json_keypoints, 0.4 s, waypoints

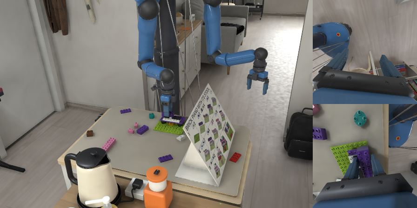R 278 -243 67, -1 -1 -100, -62 78 0, 37. L 406 301 97, 1 0 -100, 98 20 1, 94. Base. Camera 1527 -988 938, -77 41 -49, 50 86 -6
{"right": {"points": [279.4, -242.1, 186.7, 295.9, -265.2, 66.7, 260.4, -220.2, 66.8]}, "left": {"points": [405.8, 300.1, 217.3, 462.2, 312.2, 97.7, 350.6, 288.9, 97.0]}, "base": [0.0, 0.0, 0.000]}

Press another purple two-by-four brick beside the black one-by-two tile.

{"right": {"points": [278.4, -243.7, 203.7, 295.9, -265.8, 83.5, 260.4, -220.8, 83.8]}, "left": {"points": [405.5, 300.2, 217.1, 461.9, 312.3, 97.4, 350.3, 289.1, 96.7]}, "base": [0.0, 0.1, 0.000]}
